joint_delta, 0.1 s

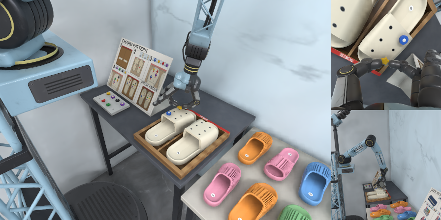R joints 42 59 34 119 124 -33 85, 534 -90 868, -19 9 -98, -61 77 19, 14, tips 0 -21 158, 30 111 169, 0 17 160, -30 100 173. Torso joints 670. Camera -1 -584 1399, 53 59 -61, 75 -67 1

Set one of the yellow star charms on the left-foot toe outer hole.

R500500500500500500500486t500503499i500501499m500495498r500500500
